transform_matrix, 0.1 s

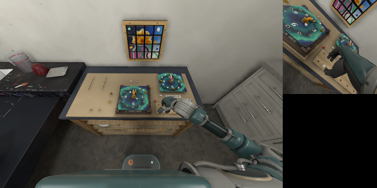R 420 -164 885, 0 0 -100, 99 15 0, 35, tips 15 22 125, 24 74 125, 6 70 126, -10 40 66, -21 39 59. Base. Head 0 54. Camera 125 -4 1455, 59 0 -81, 0 -100 0
matrix: -0.146 0.989 0.004 0.420 0.989 0.146 0.004 -0.164 0.004 0.004 -1.000 0.885; gripper: 0.035; thumb: 0.015 0.022 0.125; index: 0.024 0.074 0.125; middle: 0.006 0.070 0.126; ring: -0.010 0.040 0.066; little: -0.021 0.039 0.059
base: 0.000 0.000 0.000
head: -0.001 0.941

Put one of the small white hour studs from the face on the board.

matrix: -0.103 0.995 0.003 0.420 0.995 0.103 0.005 -0.164 0.005 0.003 -1.000 0.879; gripper: 0.031; thumb: 0.015 0.026 0.124; index: 0.024 0.072 0.125; middle: 0.006 0.066 0.125; ring: -0.010 0.040 0.065; little: -0.021 0.039 0.058
